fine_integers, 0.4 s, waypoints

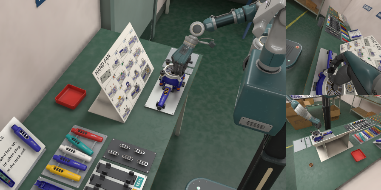R 376 -314 884, 0 0 -100, 34 94 0, 17, tips 15 29 124, 24 62 125, 6 60 125, -10 43 56, -22 42 51. Base. Camera 181 906 1963, 21 -66 -72, -94 -35 5
37577,-31355,88353,5481,30912,17,1731,1495,2865,12392,2411,6170,12523,596,6022,12469,-998,4325,5579,-2193,4214,5098,0,0,0

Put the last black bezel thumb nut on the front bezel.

37595,-31539,87780,5474,30917,-57,249,1639,4152,12022,2263,5430,12307,578,5558,12273,-1027,4266,5592,-2139,4173,5102,18,16,-1
